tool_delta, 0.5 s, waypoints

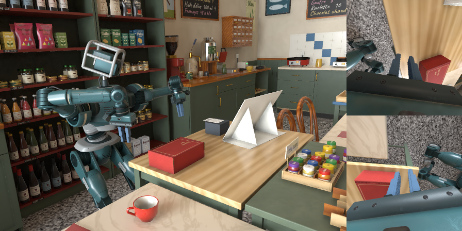R -227 387 1139, 5 99 11, -93 0 38, 20. L 32 394 1575, 14 94 -30, 43 -33 -84, 20. Base. Camera 544, -1 24 97, 100 4 0

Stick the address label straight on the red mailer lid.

R558403497507481532504 L599435498448509482521 B500500500
